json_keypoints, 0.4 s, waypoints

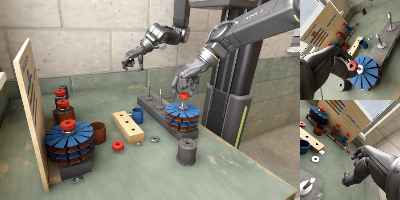R 351 -142 152, 18 0 -98, 98 -3 18, 26, tips 13 13 90, 13 66 91, 5 37 62, -8 34 55, -18 33 50. L 292 152 147, 0 0 -100, -92 40 0, 27, tips 13 -19 104, 20 -58 105, 5 -59 105, -8 -35 47, -18 -35 43. Base. Camera 658 595 358, -44 -81 -39, -89 46 4
{"right": {"points": [329.2, -141.9, 270.2, 328.1, -141.8, 148.0, 373.2, -143.0, 156.2], "thumb": [13.2, 12.8, 90.1], "index": [13.4, 66.1, 91.3], "middle": [5.3, 36.5, 62.0], "ring": [-8.4, 33.6, 55.1], "little": [-18.1, 33.0, 50.0]}, "left": {"points": [291.8, 151.9, 266.8, 270.3, 161.5, 146.8, 313.4, 142.5, 146.8], "thumb": [12.8, -18.9, 104.2], "index": [19.9, -58.3, 104.8], "middle": [5.0, -58.7, 105.4], "ring": [-8.4, -35.3, 47.1], "little": [-18.4, -35.2, 42.9]}, "base": [0.0, 0.0, 0.000]}

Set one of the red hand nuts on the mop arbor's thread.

{"right": {"points": [329.6, -142.1, 270.0, 328.4, -141.9, 147.8, 373.6, -143.1, 156.0], "index": [13.4, 66.1, 91.2], "middle": [5.3, 36.6, 62.1], "ring": [-8.5, 33.7, 55.2], "little": [-17.6, 33.2, 49.5]}, "left": {"points": [291.9, 151.6, 262.0, 276.9, 158.0, 142.0, 306.3, 145.0, 141.9], "thumb": [14.8, -36.9, 99.2], "index": [18.9, -50.3, 102.8], "middle": [5.0, -48.7, 101.4], "ring": [-8.5, -35.5, 46.8], "little": [-18.1, -35.3, 42.9]}}
